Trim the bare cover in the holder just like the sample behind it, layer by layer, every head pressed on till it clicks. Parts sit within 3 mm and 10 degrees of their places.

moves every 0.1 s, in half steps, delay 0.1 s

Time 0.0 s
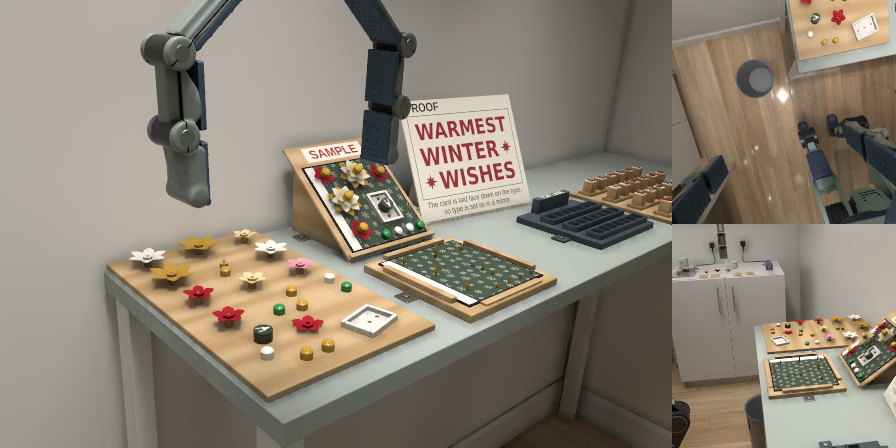C520 R494527344499600500571501570138e571418328

hold
R503502511
R511504531
R519510558
R527514583500498500500
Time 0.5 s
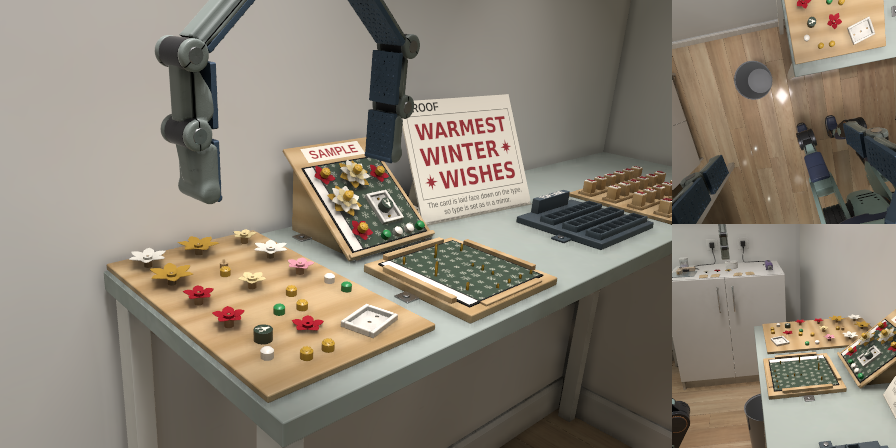C520 R496527349499600500571501570138e571418328

R534516603
R538518614
R538518621500498500500
R539518619
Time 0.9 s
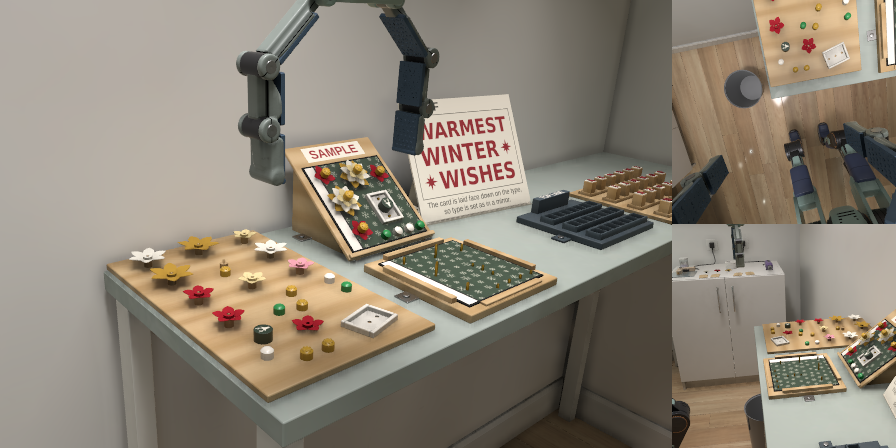C520 R503531372499600499570501571138e571419334

R539520617
R540520621502500499500
R538520621502498499500
R537518618
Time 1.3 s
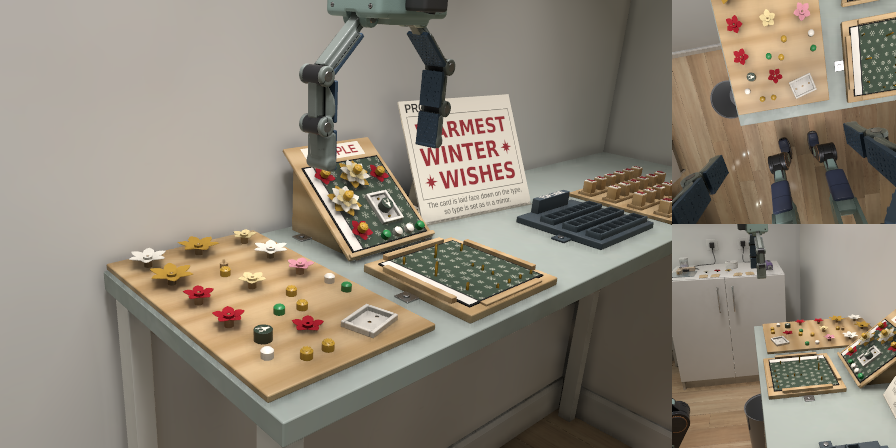C520 R512535399500600499570501572138e568423345

R539518619
R538520621502498500500
R539520619
R538518621
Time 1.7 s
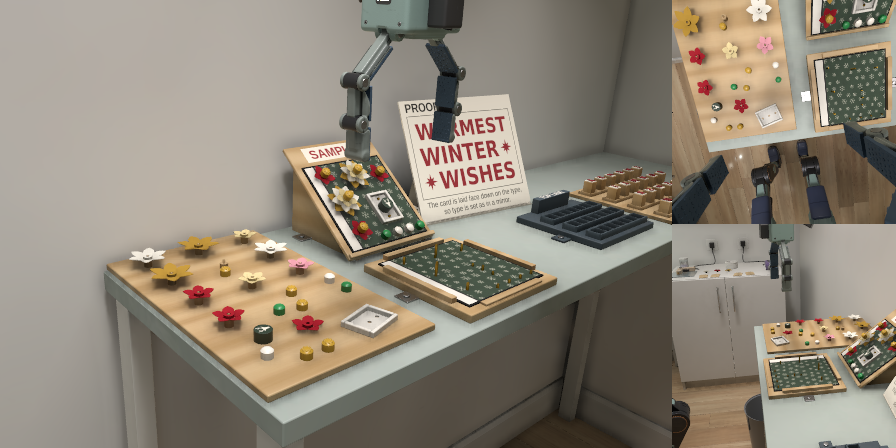C520 R520539425500600499568501573138e566430360

R537518616
R536520614502498500500
R531518600
R527514585
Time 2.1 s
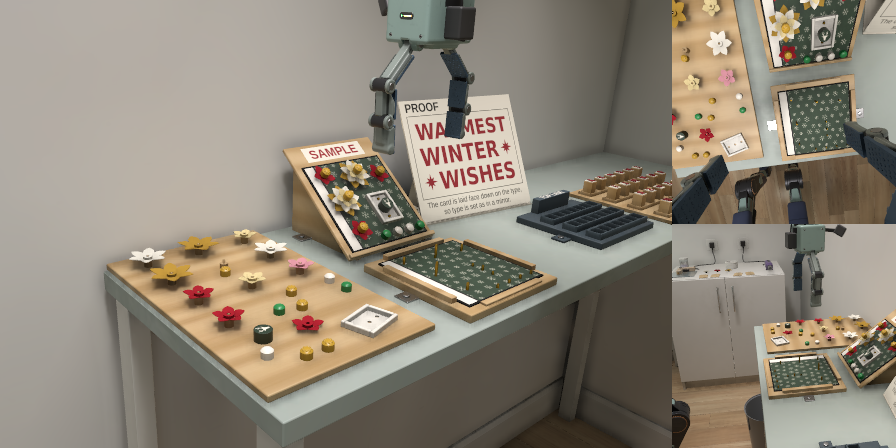C520 R529543450500600499568501574138e566441376

R517508558
R512506536502500499500
R505504520
hold
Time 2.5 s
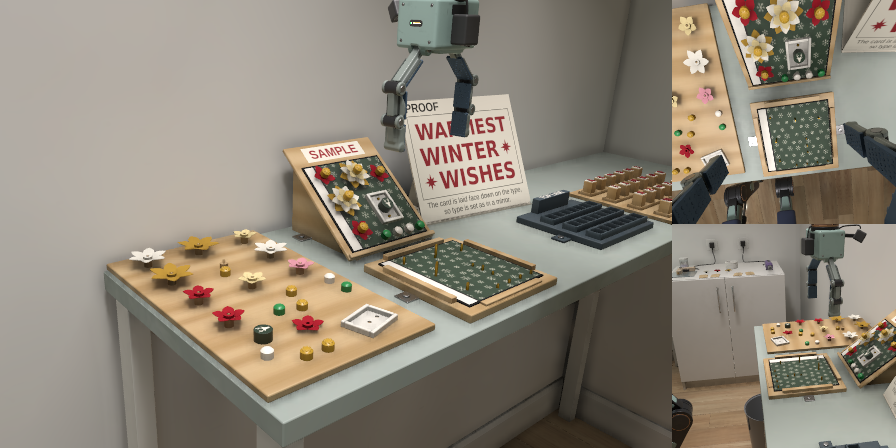C520 R532545462500600499568501574138e566451385

hold
hold
hold
B501500500
B510503500
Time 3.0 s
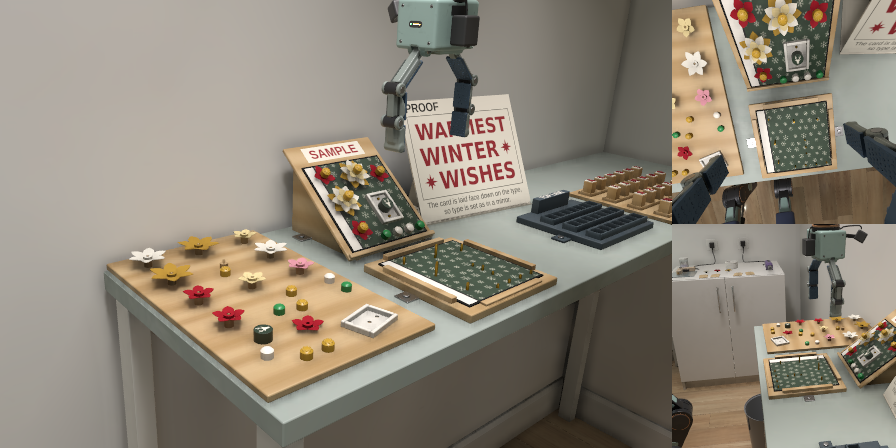C520 R532545462500600500568500574138e566452385

R500500500 B525508500
B538513500
B545516499
B543515499
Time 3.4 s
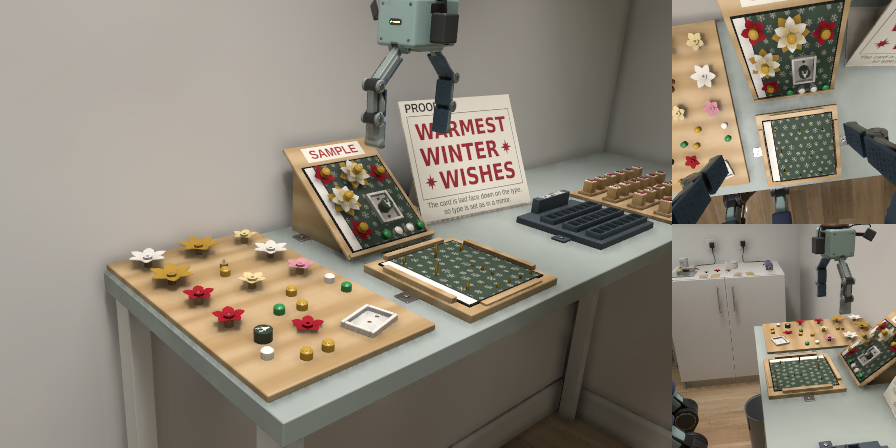C520 R524545466500600500568500574138e558451390

B535511500
B519506500
hold
hold
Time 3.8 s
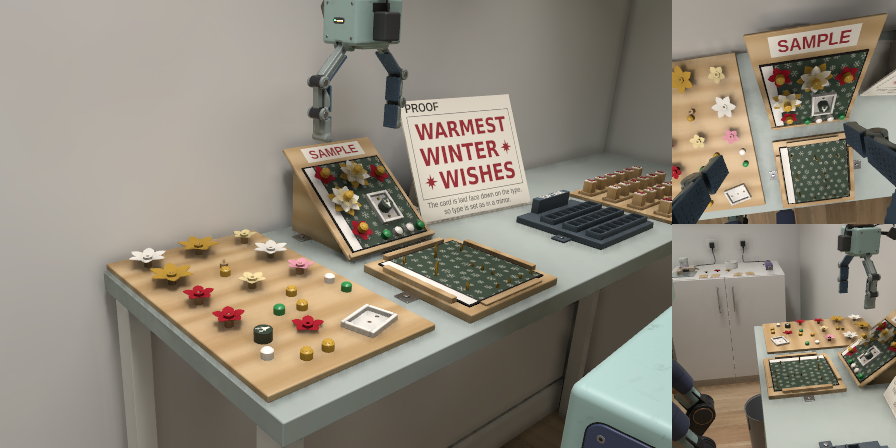C520 R509546474500600499568500574138e543452397

hold
hold
hold
hold
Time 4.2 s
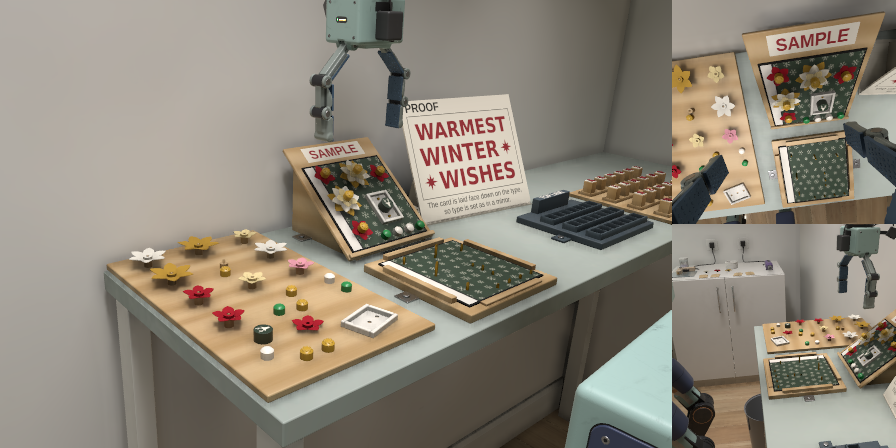C520 R510545474500600500568500574138e544451397

R496500484
R492500465
R486500439
R482500421
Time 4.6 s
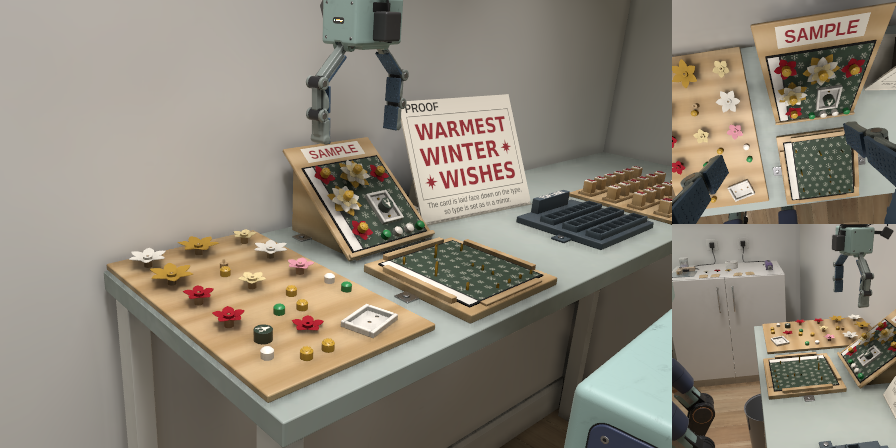C520 R509545469500600500568500574138e544449394

R476502404
R475502393
R474502389
R474502387
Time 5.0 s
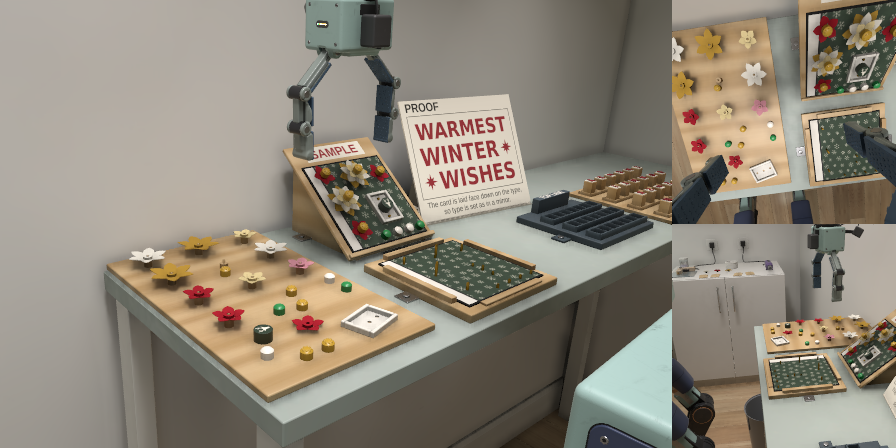C520 R504546447500600500568500573138e543437382

R475500393500498502500
R476500397
R480500413
R484502432
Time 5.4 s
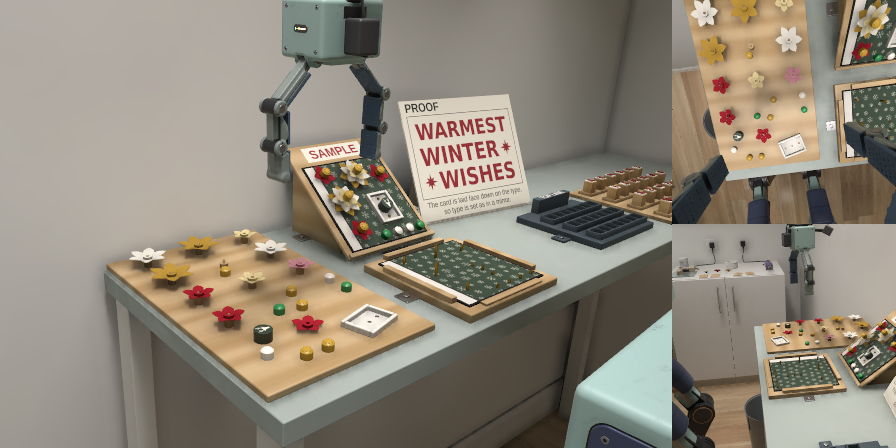C520 R498546424499600501567500574138e544428369

R488502456
R493500471
R497500487
R499500496
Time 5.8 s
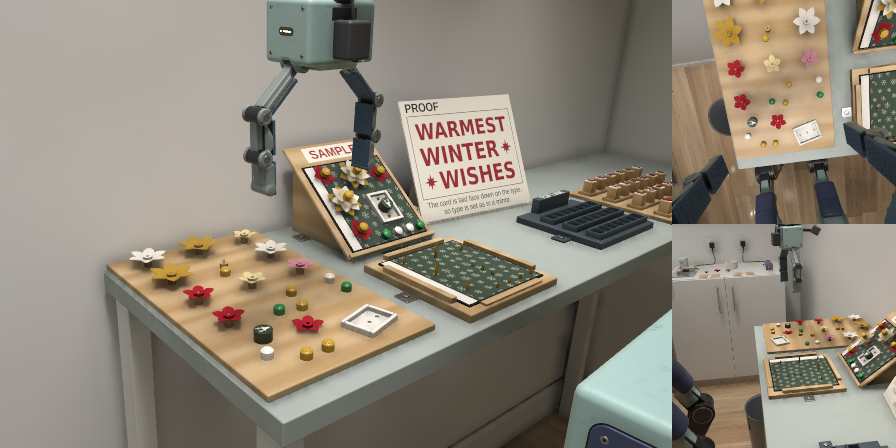C520 R496547415499600501567500574138e544425363

hold
hold
R505492512500502500460
R512488526500504500460
R523498547500506500460
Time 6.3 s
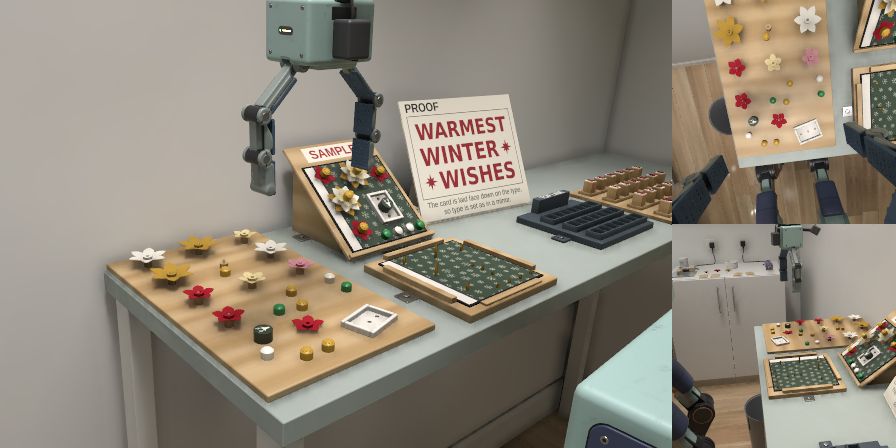C520 R496546415499600500567500574136e545425363

R530520563500506500460
R532550570500508500460
R529574565500508500460
R523590549500506500460
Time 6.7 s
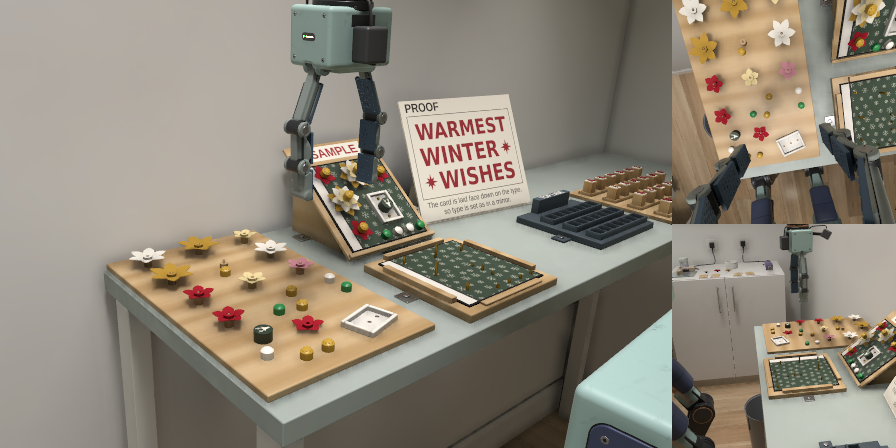C520 R502550428499600500571500570085e544429371

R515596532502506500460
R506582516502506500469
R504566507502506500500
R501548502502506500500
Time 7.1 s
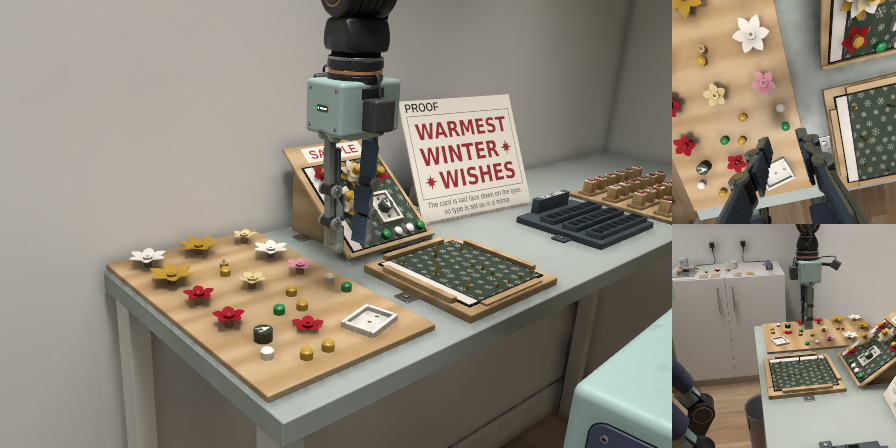C520 R506570436499600499574501567027e540439383

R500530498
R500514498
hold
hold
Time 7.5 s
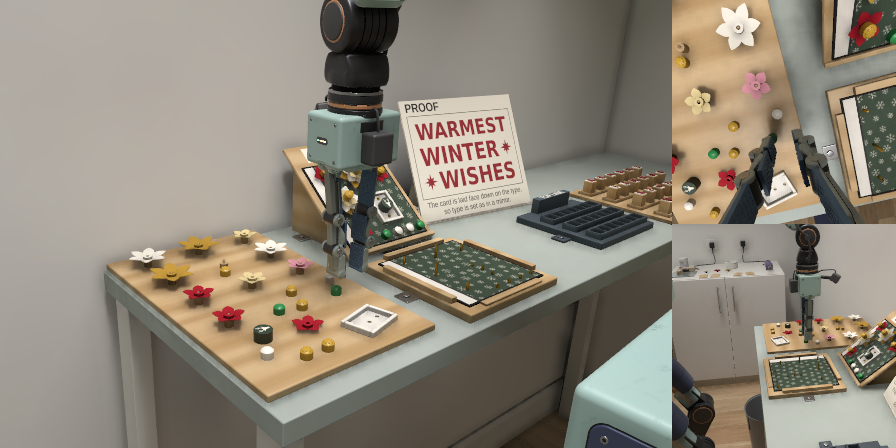C520 R506577436499600500576500565025e538443386

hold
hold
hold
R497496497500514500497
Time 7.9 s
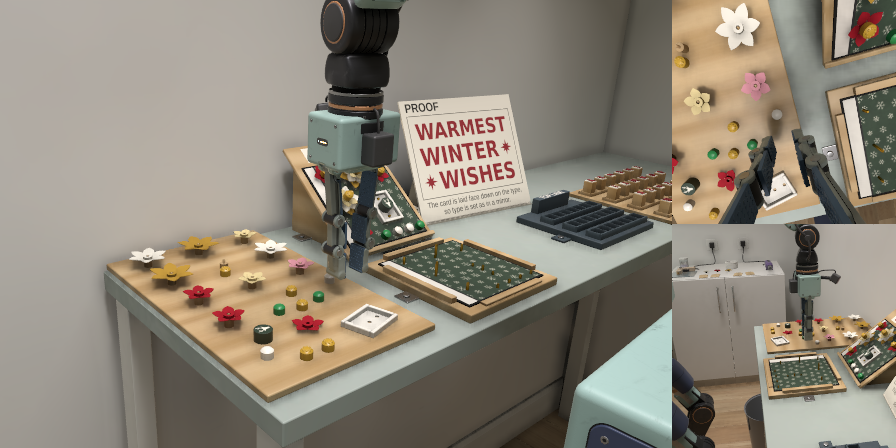C520 R506577436499600500576500565025e538443386

R491492494500532500500
R484490488500548500500
R480494483500562500500
R476498480500568500500
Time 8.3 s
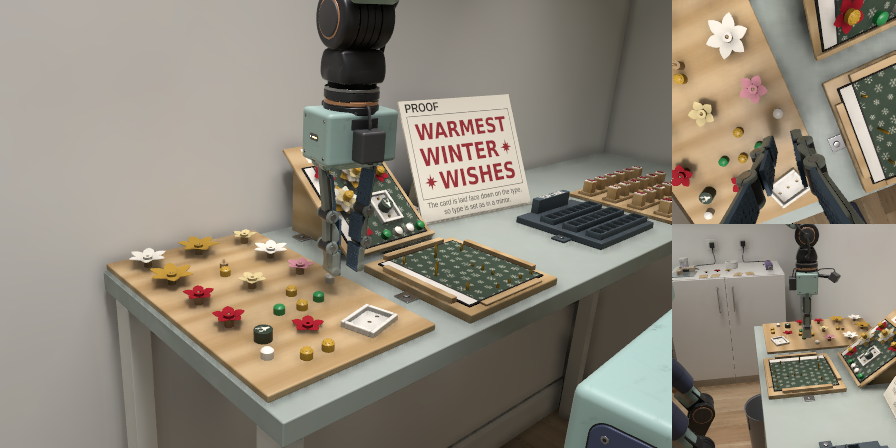C520 R504576435499600500588501547022e535442383

R475500477500568500500
R476502480500562500500
R481506485500552500500
R488508491500538500500
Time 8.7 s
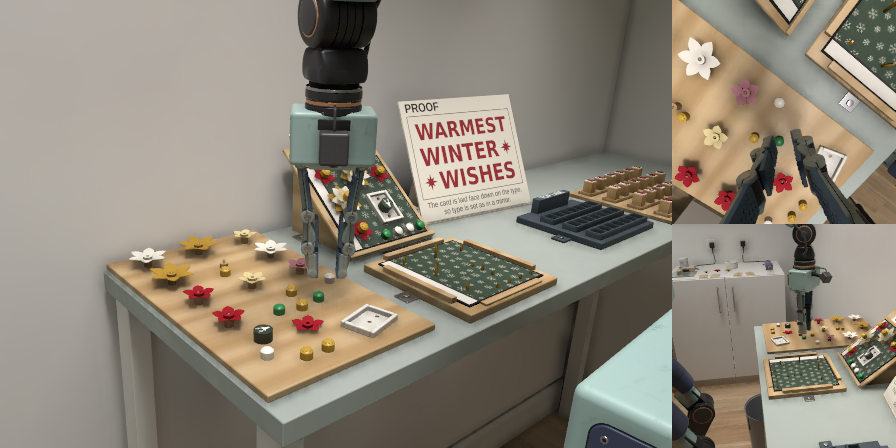C520 R499576430499600500600501499022e528442378

R493508494500524500500
hold
hold
R500500500500500500500
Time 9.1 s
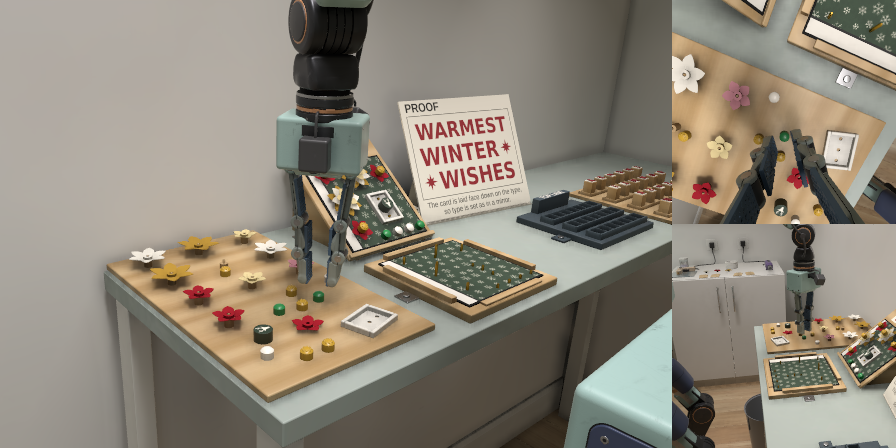C520 R497577429499600500598501479022e525443377

hold
R500502500
R500510500
R500518500
R500520500
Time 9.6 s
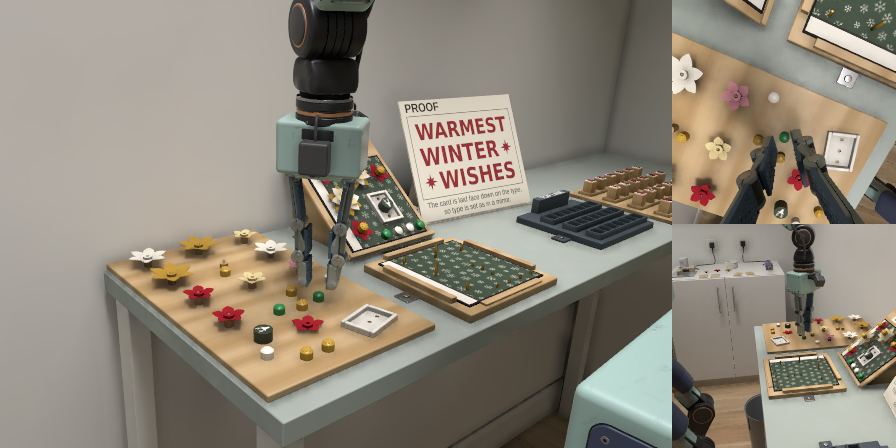C520 R497579429499600500598501479022e525443377

R500520500
R500516500
R500508500
R500504500
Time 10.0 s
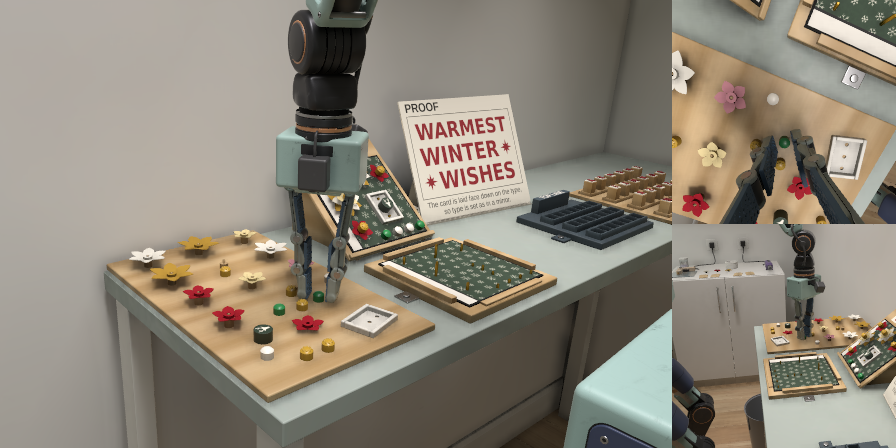C520 R497583429499600500598501479022e524446379

hold
R500500500
R500498500500500500478
hold
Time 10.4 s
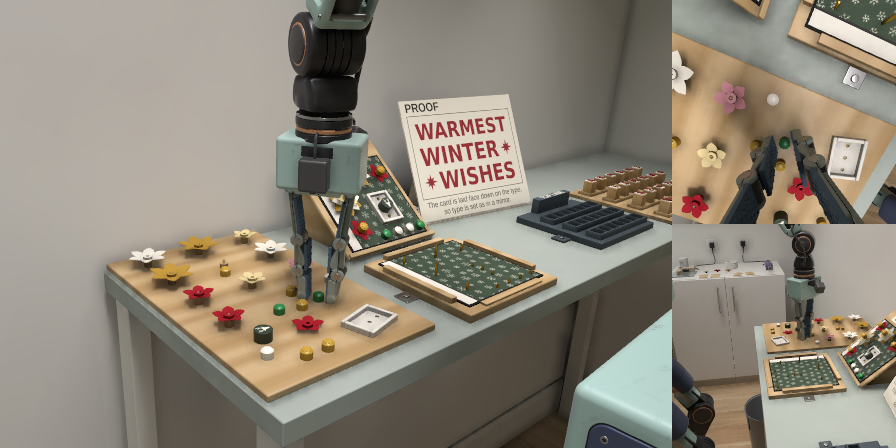C520 R497583429499600500598501479021e524446379

R500500500
hold
hold
hold
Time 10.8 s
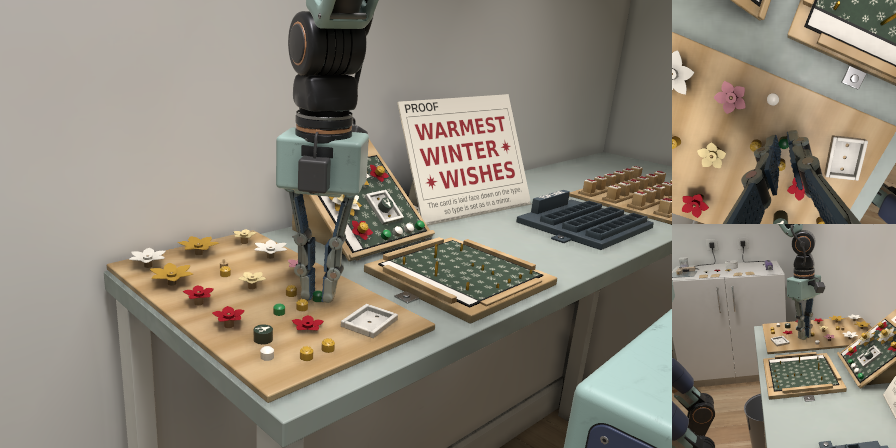C520 R497583429499600500598501479013e524446379

hold
hold
R500482500
R504464501
R529452509
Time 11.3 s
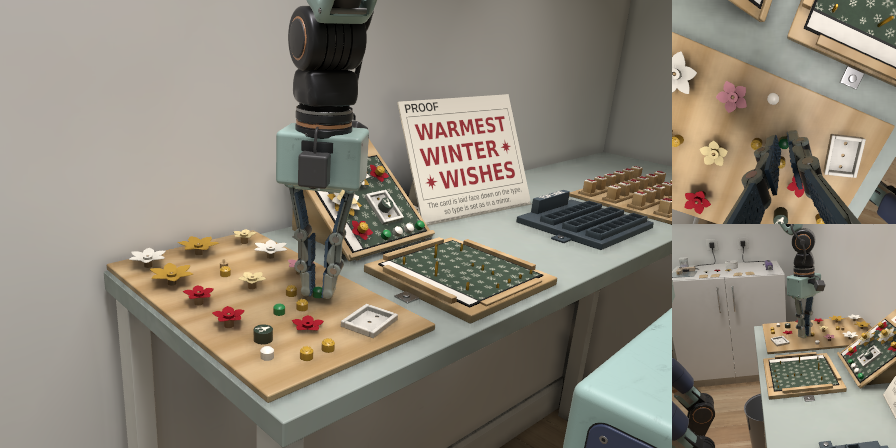C520 R497580429499600500598501479012e524445378

R557452518
R584462527
R601474533
R611484535
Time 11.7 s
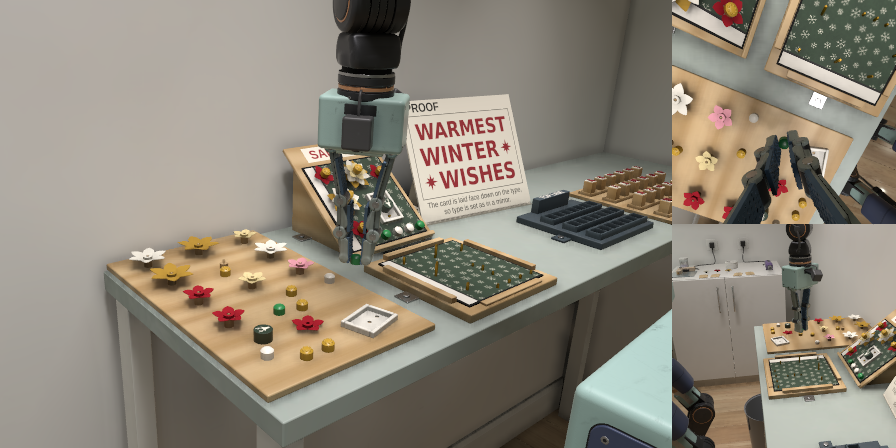C520 R511571433499600501598501479012e532438377

R613488536
R613494534
R613500536
R611504535
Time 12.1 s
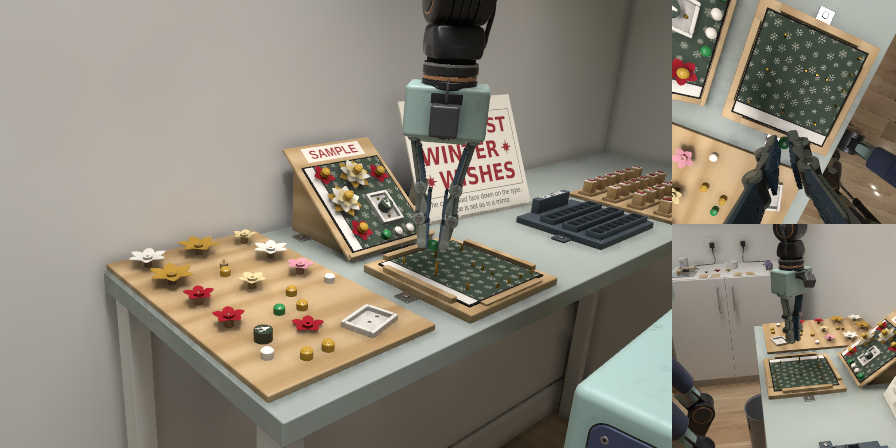C520 R536569441499600500598501479012e545436381

R611508535
R607514534
R597520532
R576528525
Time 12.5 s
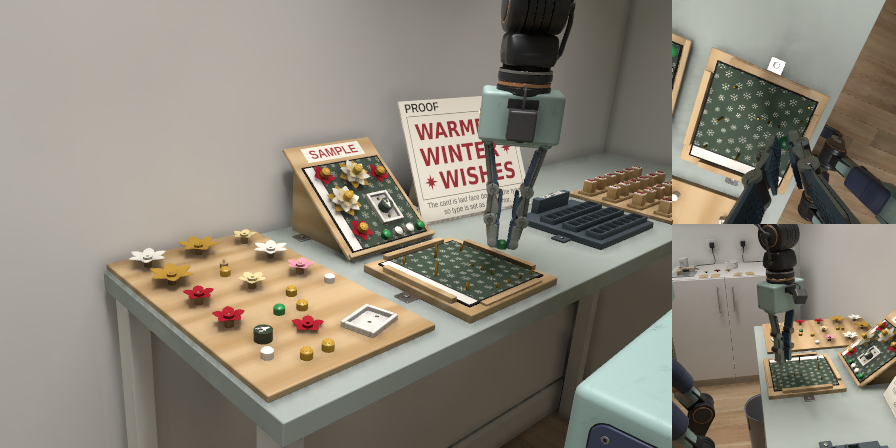C520 R560571449499600500598501479012e556438387

R550536514
R525534508
R505524503
R500514500
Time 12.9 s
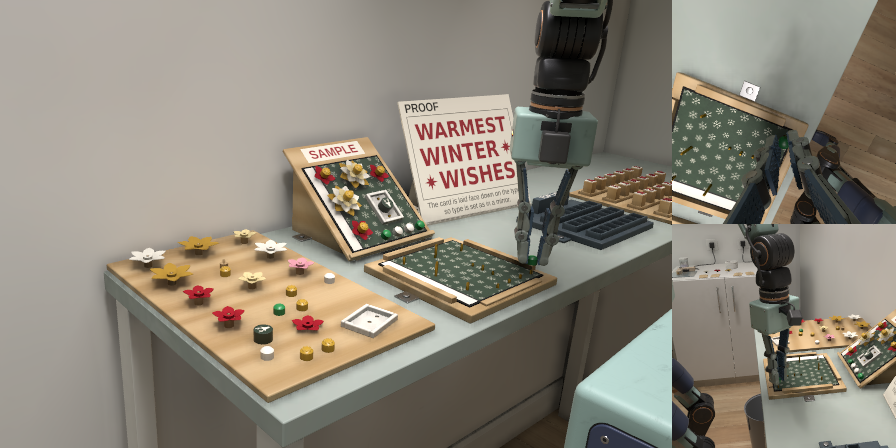C520 R569578452499600500598501479012e562443394

hold
hold
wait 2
R502502500
R501504502
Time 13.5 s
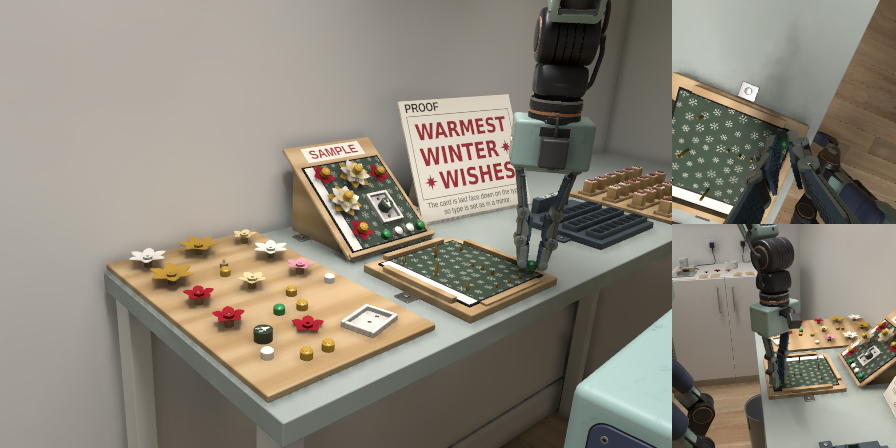C520 R569579452499600501598501479012e562444395

R501506502
R500506500
R500506500
R500508500
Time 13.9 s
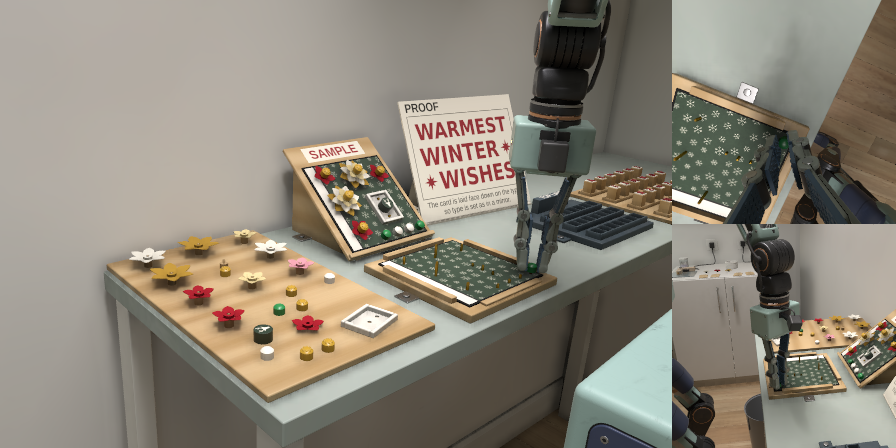C520 R569581452499600501598501479012e562444395

R500508500
R500500500
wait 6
R502506499
R502512499
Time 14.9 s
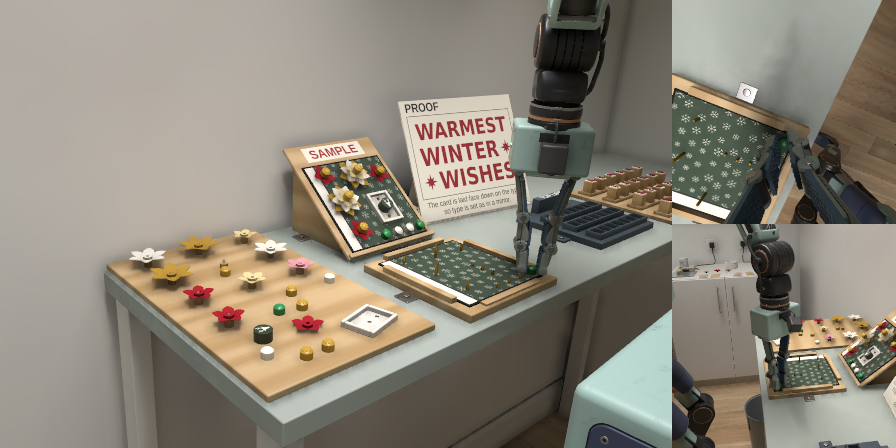C520 R569581452499600501598501479012e562445396

R502516499
R500520500
hold
hold
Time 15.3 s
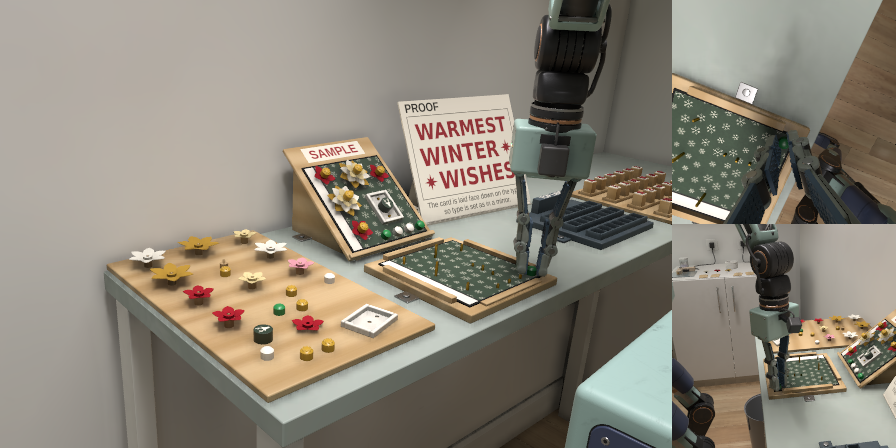C520 R569582452499600501598501479012e562445396

R500510500
R500504498500500500510
R500502498
hold
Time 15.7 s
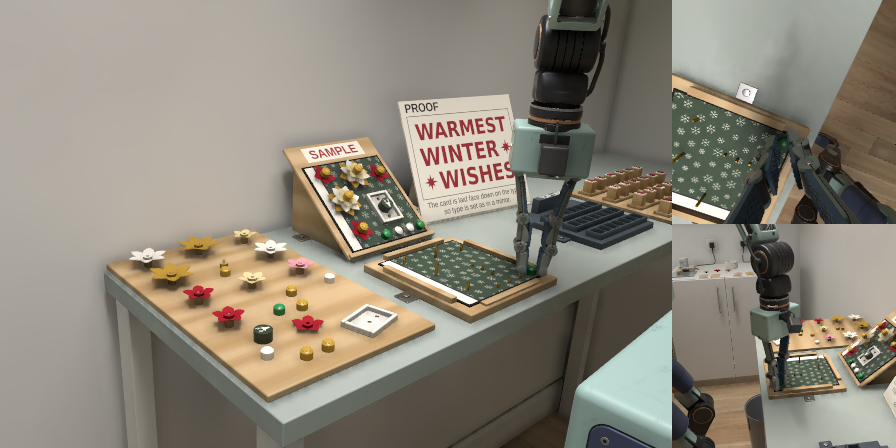C520 R569582452499600501598501479015e562445396

R500498500
R500496502
R500482502
R492466500
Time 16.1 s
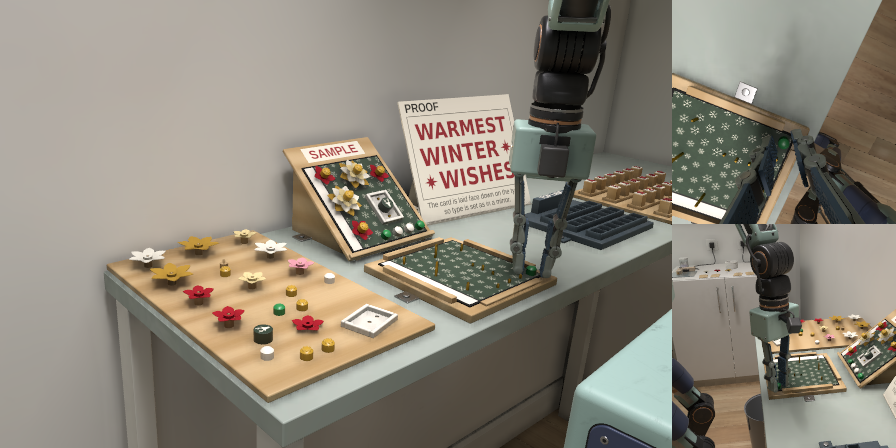C520 R569582452499600501598501479023e562445396

R464458495500500500503
R431458489
R401468486
R386478484
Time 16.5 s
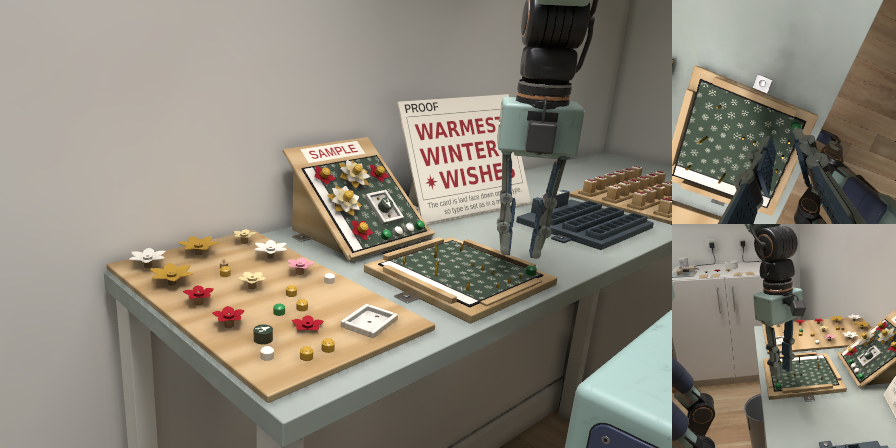C520 R562573451499600501598501479026e558440390

R384488486
R382494485
R383500483
R383504483
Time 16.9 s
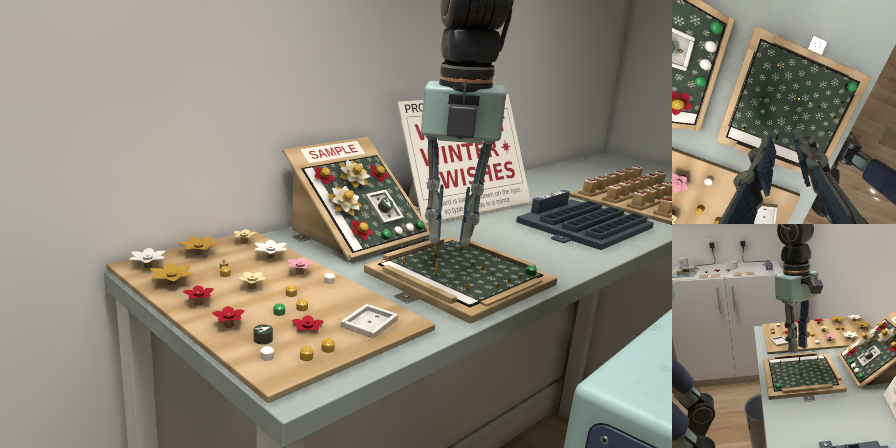C520 R536570448500600501598501479026e545439385

R388510485
R392516486
R410520488
R433524490
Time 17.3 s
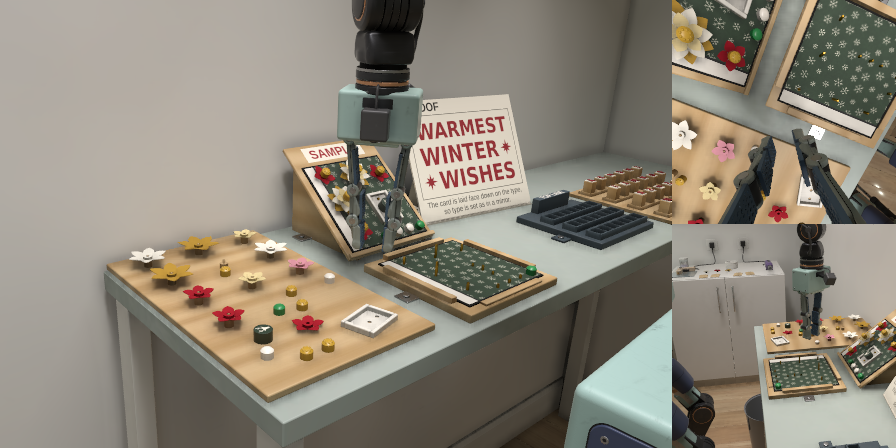C520 R511572444500600500598500479026e533443383

R456524493
R478520499
R494512499
R498504500
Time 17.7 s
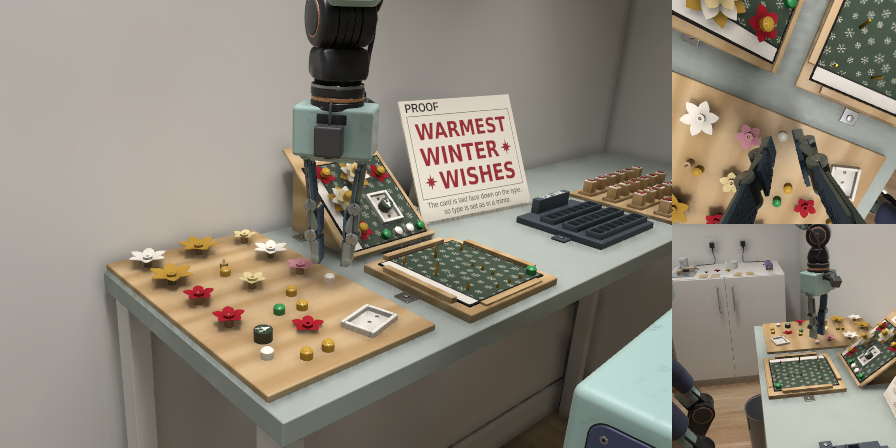C520 R501577442500600500598500479026e527447384

hold
hold
R500510500
R500518500
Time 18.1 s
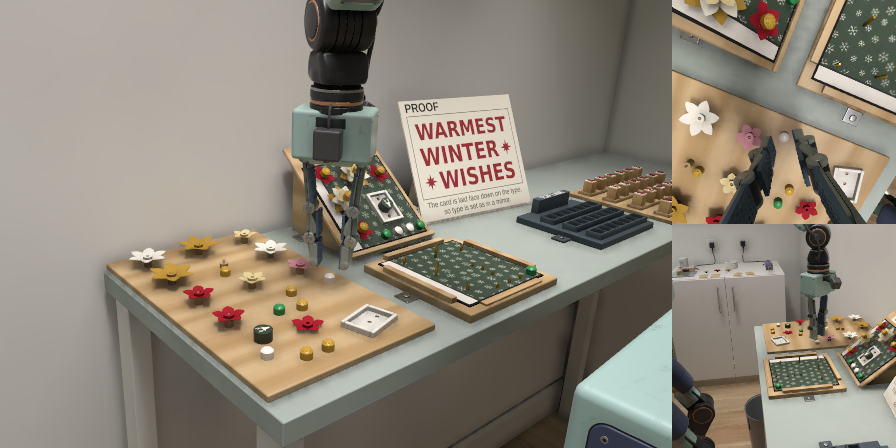C520 R501578442499600500598501479026e527448384

R500522500
R500520500
R500514500
R502510500
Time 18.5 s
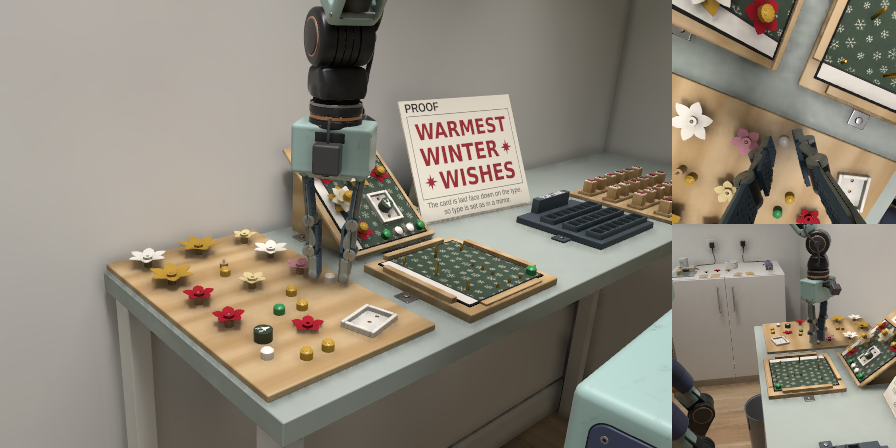C520 R500582442499600500598501479026e526450385

hold
R500502500
hold
R500500500500500500474
hold
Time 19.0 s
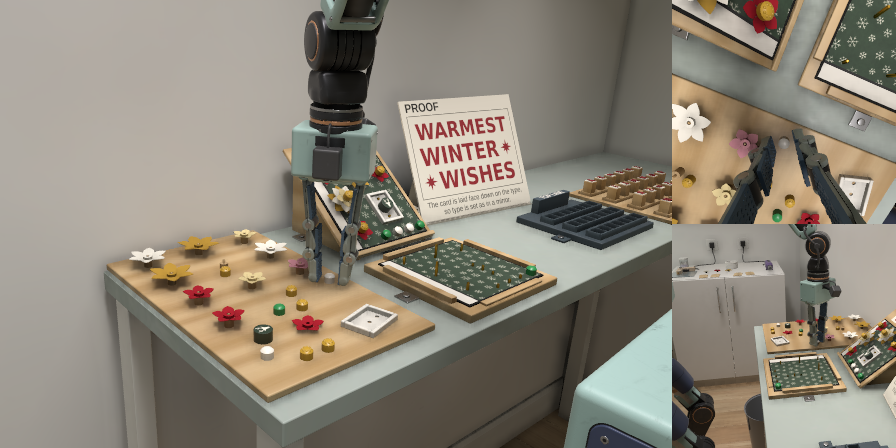C520 R500583442499600500598501479026e526451386

hold
hold
hold
hold
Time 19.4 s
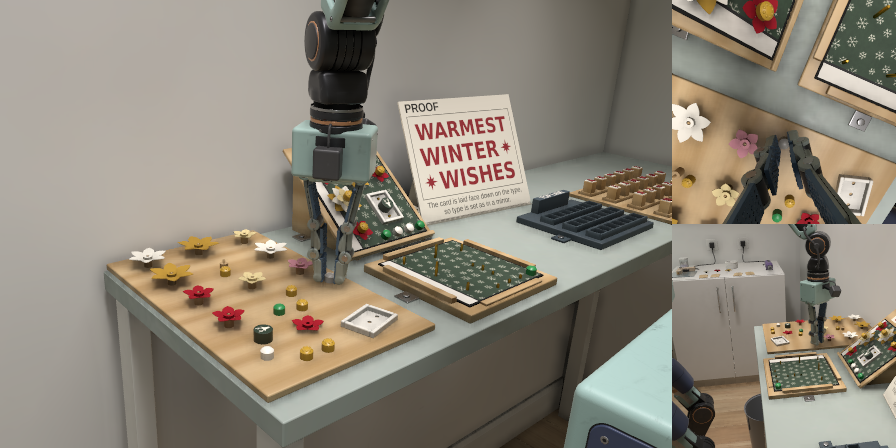C520 R501583442499600500598501479013e526451386

hold
hold
R500480500
R506458501
R539446501
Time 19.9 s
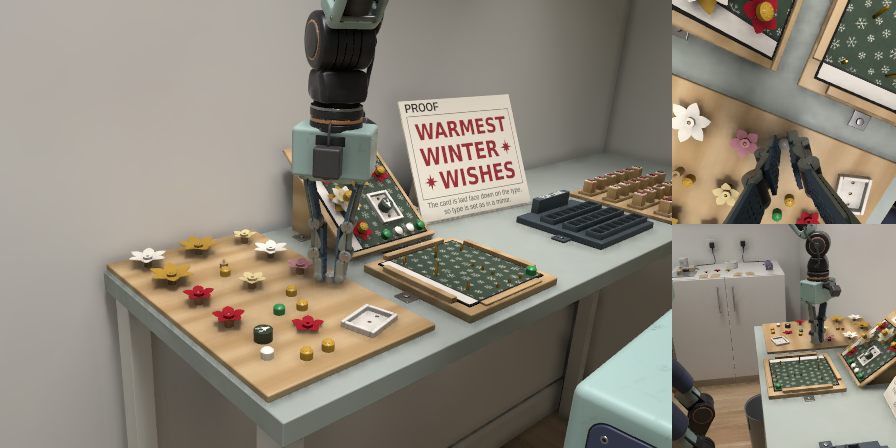C520 R501581442499600500598501479013e526450385

R576448500
R605460501
R619476502
R629488503
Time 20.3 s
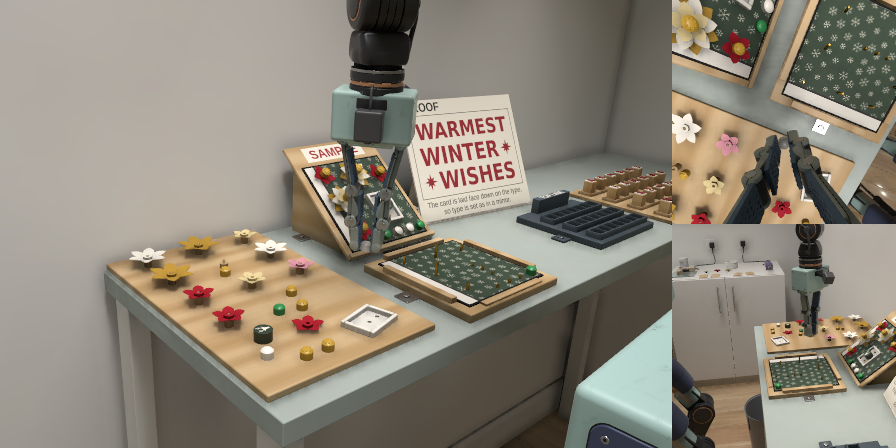C520 R515571443499600501598502479013e535440382

R631496503
R629508503
R621518503
R600530502
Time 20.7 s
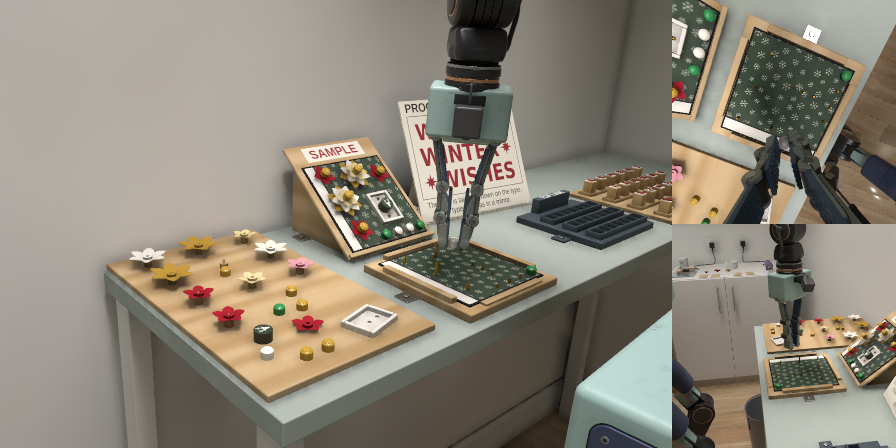C520 R543570443499600501598502479013e549436384

R572538499
R535538500
R510530500
R502518500
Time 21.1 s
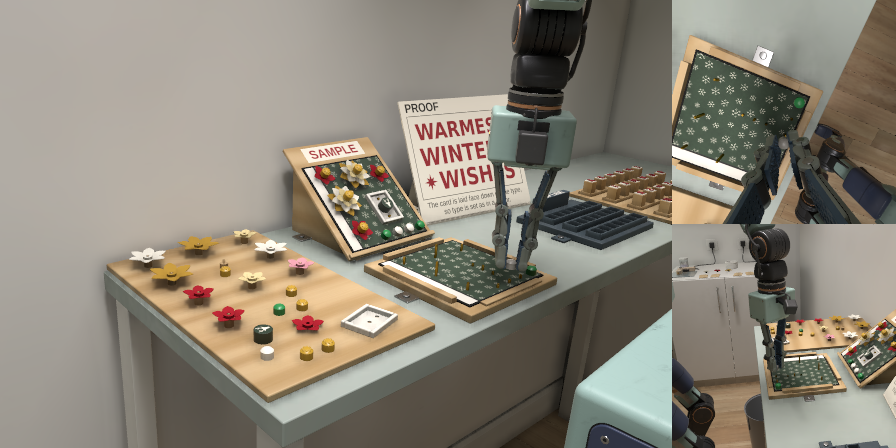C520 R560577444499600500598501479013e557439389

hold
hold
hold
hold
